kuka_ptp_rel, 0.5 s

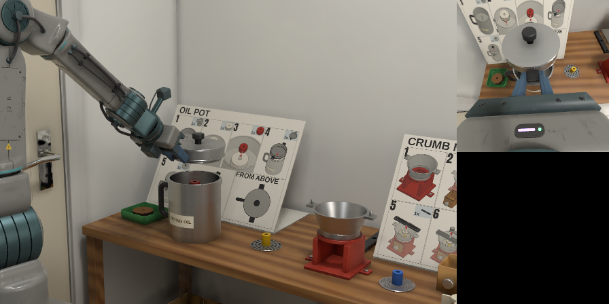R joints -73 5 -80 129 106 5 76, 566 -42 216, 77 -7 -63, -9 -100 0, 25. Torso joints 445. Camera -786 -906 618, 86 46 -24, 48 -88 1

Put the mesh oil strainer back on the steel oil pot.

PTP_REL {A1 6.91, A2 6.02, A3 4.61, A4 2.79, A5 0.16, A6 5.79, A7 2.23}
GRIP(15.3)
